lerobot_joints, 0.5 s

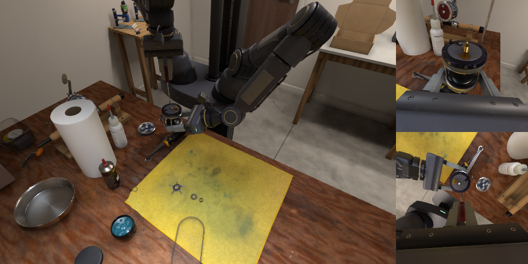R joints -32 36 24 75 -26 89 -163, 396 73 242, 0 0 -100, 66 -75 0, 11. L joints 42 34 27 125 65 41 27, 413 99 72, 30 -89 -34, -95 -32 -1, 69. Torso joints 529. Base. Camera 863 514 594, -60 -41 -69, -56 83 0
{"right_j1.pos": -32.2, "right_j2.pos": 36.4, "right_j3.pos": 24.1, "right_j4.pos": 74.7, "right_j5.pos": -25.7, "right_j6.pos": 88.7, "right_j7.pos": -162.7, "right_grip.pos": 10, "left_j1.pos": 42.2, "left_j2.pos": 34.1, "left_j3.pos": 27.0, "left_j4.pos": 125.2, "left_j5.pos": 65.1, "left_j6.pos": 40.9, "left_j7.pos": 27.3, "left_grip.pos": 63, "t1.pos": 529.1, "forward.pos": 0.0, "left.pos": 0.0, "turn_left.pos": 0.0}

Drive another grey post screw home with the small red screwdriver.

{"right_j1.pos": -40.1, "right_j2.pos": 34.8, "right_j3.pos": 10.0, "right_j4.pos": 75.1, "right_j5.pos": -18.6, "right_j6.pos": 86.4, "right_j7.pos": -106.1, "right_grip.pos": 0, "left_j1.pos": 42.2, "left_j2.pos": 34.1, "left_j3.pos": 27.0, "left_j4.pos": 125.2, "left_j5.pos": 65.2, "left_j6.pos": 41.2, "left_j7.pos": 27.3, "left_grip.pos": 54, "t1.pos": 529.3, "forward.pos": 0.0, "left.pos": 0.0, "turn_left.pos": 0.0}
